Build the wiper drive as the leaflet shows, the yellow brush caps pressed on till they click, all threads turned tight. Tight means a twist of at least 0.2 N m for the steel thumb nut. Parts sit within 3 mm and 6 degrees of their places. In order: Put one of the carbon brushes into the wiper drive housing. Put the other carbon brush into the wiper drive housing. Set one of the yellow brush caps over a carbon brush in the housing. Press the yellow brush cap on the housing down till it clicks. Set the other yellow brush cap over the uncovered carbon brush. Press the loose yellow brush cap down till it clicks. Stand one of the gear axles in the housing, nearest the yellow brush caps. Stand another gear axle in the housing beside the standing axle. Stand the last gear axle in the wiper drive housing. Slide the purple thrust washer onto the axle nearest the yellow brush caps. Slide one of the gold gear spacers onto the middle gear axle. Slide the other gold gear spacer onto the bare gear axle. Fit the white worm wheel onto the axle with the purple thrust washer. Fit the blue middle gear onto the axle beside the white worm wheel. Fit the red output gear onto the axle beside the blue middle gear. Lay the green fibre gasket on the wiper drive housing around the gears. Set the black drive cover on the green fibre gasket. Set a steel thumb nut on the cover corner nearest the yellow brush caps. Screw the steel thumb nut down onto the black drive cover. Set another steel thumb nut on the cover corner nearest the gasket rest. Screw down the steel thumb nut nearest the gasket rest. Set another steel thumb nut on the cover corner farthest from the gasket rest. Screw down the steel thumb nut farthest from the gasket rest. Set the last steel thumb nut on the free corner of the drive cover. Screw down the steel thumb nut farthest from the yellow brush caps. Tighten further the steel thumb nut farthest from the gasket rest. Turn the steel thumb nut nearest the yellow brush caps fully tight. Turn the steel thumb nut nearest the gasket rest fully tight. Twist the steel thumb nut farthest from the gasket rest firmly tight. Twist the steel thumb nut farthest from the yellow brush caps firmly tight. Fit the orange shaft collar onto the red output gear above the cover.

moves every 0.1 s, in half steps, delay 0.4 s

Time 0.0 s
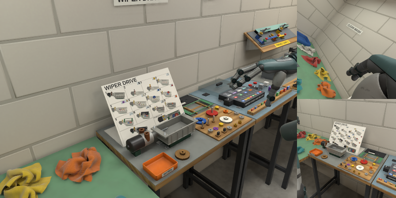C525 R575567399452588501413452510096t515488623i521606624m504606625e663616396

hold
B500500496
B499500487
B498500474
B497500460
R501500502 B496500448
B495500438
B495500431
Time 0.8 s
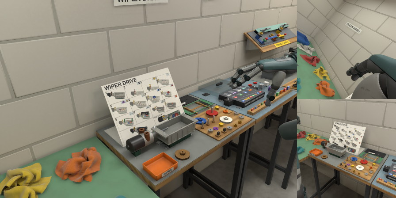C525 R576567400452588502413452512096t515488623i521606624m504606625e663616396

B495500425
B494500421
B494500420
B494500421
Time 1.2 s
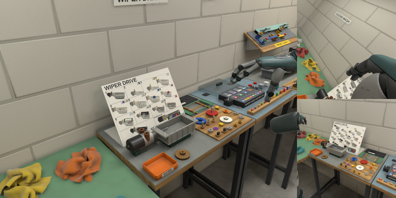C525 R580567410453588509416452526096t515488623i521606624m504606625e665616393

B494500425
B495500431
B495500439
B496500450
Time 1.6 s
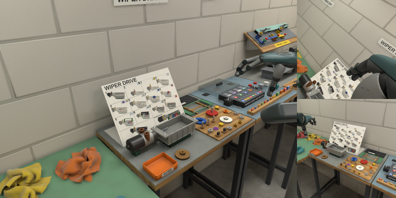C525 R587567421456588518423452542096t515488623i521606624m504606625e667616387

B497500462
B498500475
B499500488
R499500498
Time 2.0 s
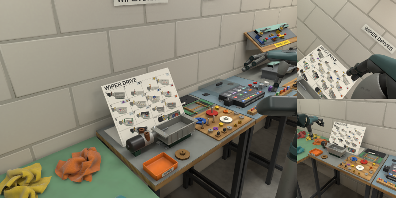C525 R597567432461588527434452558096t515488623i521606624m504606625e668616381

hold
hold
hold
hold
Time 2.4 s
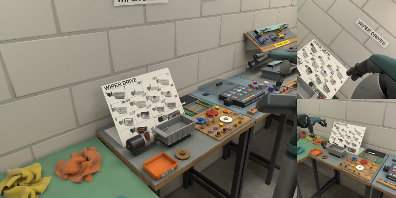C525 R600567434463588530438452562096t515488623i521606624m504606625e668616379

hold
Ri498500500m500487500
Ri496500500m500461491
Ri495500500m501444468
Rm502454454
Ri498500500m502477460
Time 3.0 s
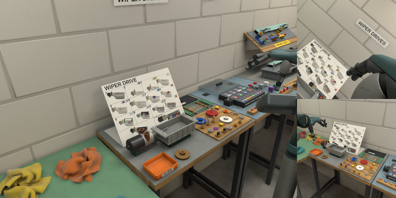C525 R600567434462588530437452562096t515488623i521606624m504606625e668616379

Rm501494479
hold
hold
R503506510500502497500t500509501i500491501
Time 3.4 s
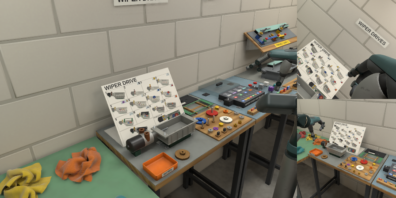C525 R600567434462588530437452562074t515488623i516605624m505549596e668616379

R502514520500504493500t500511501i500489501
R504518526501506492500t500515501i500486501
R505518528501506492500t500512500i500487500
R507518527501506492500t500513500i500487500
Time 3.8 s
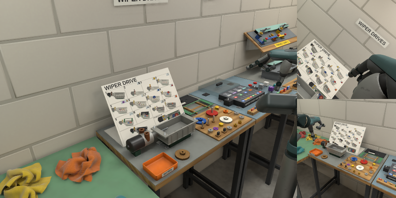C525 R600567434462588530437452562072t515488623i516605624m506543575e668616379

R505520528500504490500t500513500i500488500
R507520530500506490500t500513500i500488500
R506522533499506488500t500510500i500488500
R507522534499506488500t500509500i500488500
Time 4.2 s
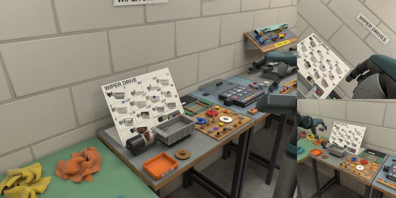C525 R601570439468589532437455564048t515503624i516589625m506543575e667616378

R508524536501504487500t500509500i500490500
R511534553500506483500t500509500i499495500
R515546573499508478500t500502499i500496499
R516554584497506475500t501514496i502484495m500500497
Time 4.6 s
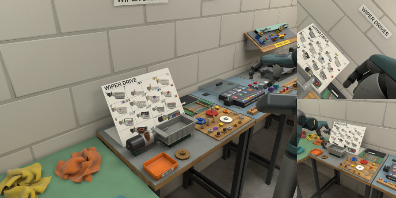C525 R603575445476591532437460566026t515518624i516574625m506543575e666616379

R518554583496504474500t500504499i500496499m500500499
R518556583496502474500t501514497i502489497m500500498
R519556585496500474500t499496502i498508503m500500502
R521556584494498475500t500503500i500498500m500501500
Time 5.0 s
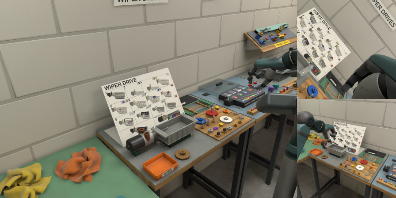C525 R605582456488594532435468569012t515527624i515565625m506543575e662615381

R519556585494496475500t499493502i498509502m500500501
R517552579495494476500m500500501
R516546570495492479500
R511528543495496486500
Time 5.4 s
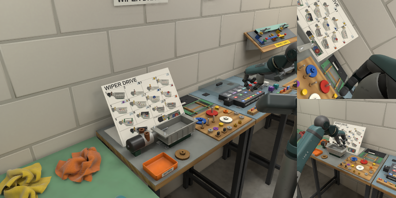C525 R608592471504595530432481571000t516537622i517554623m506543573e657615388

R507510517
R504500499502500499500
hold
hold
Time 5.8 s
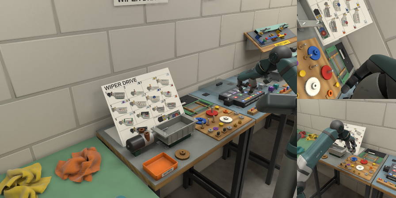C525 R613605489521594526427498568008t515531624i515563625m506544574e652615398

hold
hold
hold
Re503490493
